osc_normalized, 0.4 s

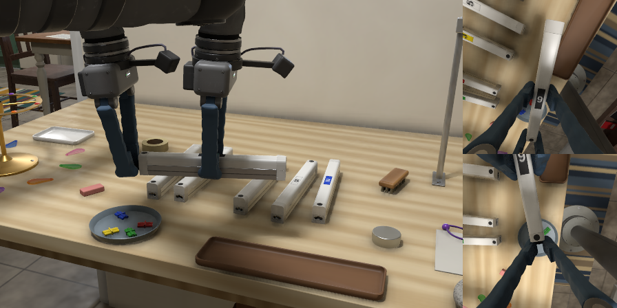R 368 188 115, 9 -5 -99, -47 -88 0, 10. L 483 127 122, -6 3 -100, -47 -88 0, 20. Camera 261 -555 410, 32 88 -35, 94 -35 0

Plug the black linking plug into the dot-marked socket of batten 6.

[-0.025, 0.011, 0.001, -0.002, -0.003, -0.004, 0.58, 0.000, 0.000, 0.000, 0.000, 0.000, 0.000, 1.00]
